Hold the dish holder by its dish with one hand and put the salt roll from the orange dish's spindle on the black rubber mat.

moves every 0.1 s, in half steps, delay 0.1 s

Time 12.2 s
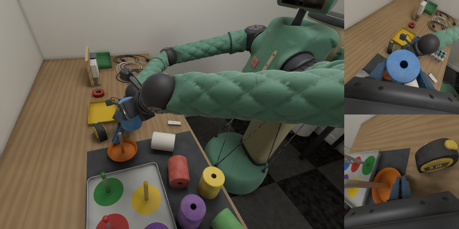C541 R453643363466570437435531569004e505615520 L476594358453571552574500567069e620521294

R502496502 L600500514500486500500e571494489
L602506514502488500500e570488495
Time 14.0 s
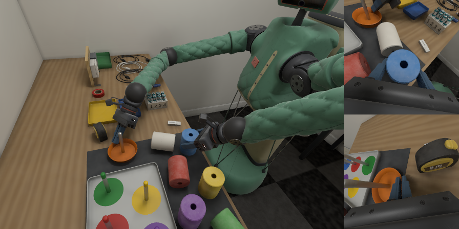C541 R453643363466570437435531569004e506615520 L527634365442571540556499583069e635501303

hold
hold
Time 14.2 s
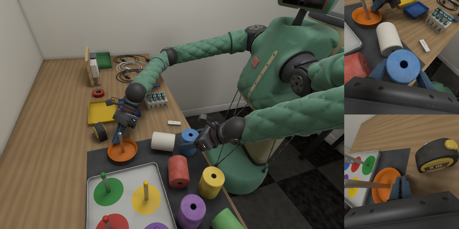C541 R453643363466570437435531569004e506615520 L527635365442571540556499583069e634501303

hold
L502494504
L505492506
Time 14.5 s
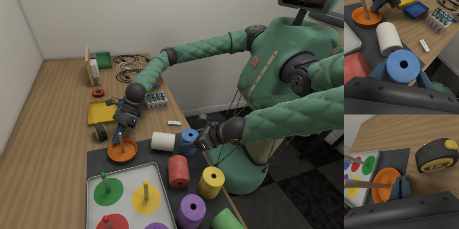C541 R453643363466570437435531569004e506615520 L527635365442571540556499583069e634501303

hold
hold
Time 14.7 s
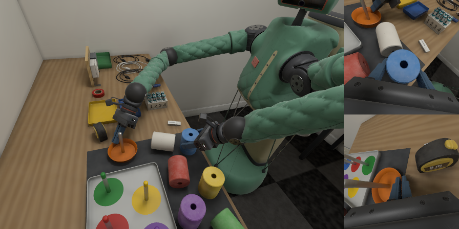C541 R453643363466570437435531569004e506615520 L527634365442571540556499583069e634501303

hold
hold
R502496502500500500510 L502500504500500500520
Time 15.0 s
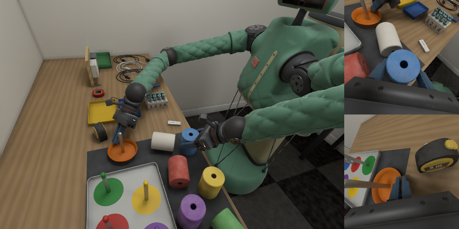C541 R453643363466570437435531569004e506615520 L527634365442571540556499583069e634501303

R500496504500500500509
R501496506 L502496502
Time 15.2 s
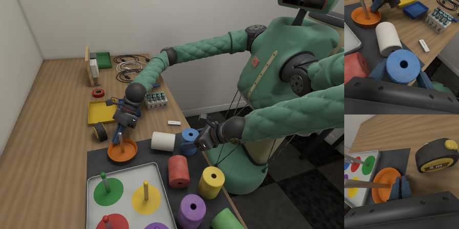C541 R453643363466570437435531569004e506615520 L527635365442571540556499583069e634501303

R505490512 L508488497
R510480517 L516478494
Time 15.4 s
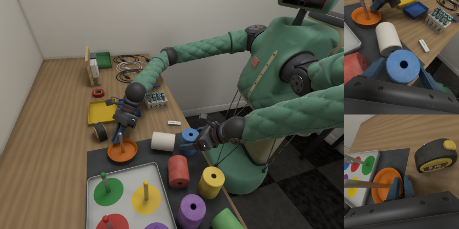C541 R453643364466570437435531569013e506615520 L527634365442571540556499583089e634501303

R517460530 L527462487
R522448544500500500540 L532446483498500500520
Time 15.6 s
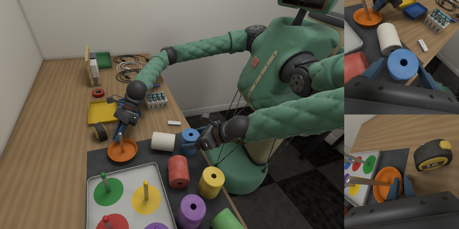C541 R454641366466570437435531569013e505614522 L529632364442571540556499583089e639502302

R527440548500500500540 L538436480e595522481
R525436550500500500540 L538432480500500500500e595520488
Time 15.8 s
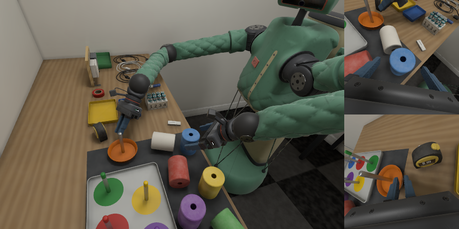C541 R457635371466570437435531569026e505612527 L533625361442571539556500583109e649503300

R525432546500500500540e493470535 L536430478e590516495
R520424542500500500540e493464529 L532422481e588516499
